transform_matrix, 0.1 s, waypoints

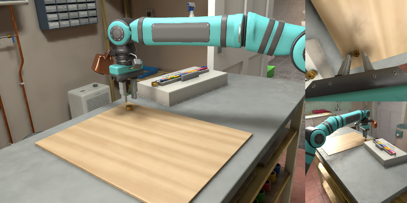R 924 363 58, 0 0 -100, 7 100 0, 32. Base. Camera 236 954 377, 65 -67 -35, -73 -68 -6
matrix: -0.998 0.070 -0.003 0.924 0.070 0.998 0.003 0.363 0.003 0.003 -1.000 0.058; gripper: 0.032
base: 0.000 0.000 0.000

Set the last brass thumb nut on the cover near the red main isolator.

matrix: -0.997 0.080 -0.002 0.923 0.080 0.997 0.004 0.363 0.003 0.004 -1.000 0.040; gripper: 0.046
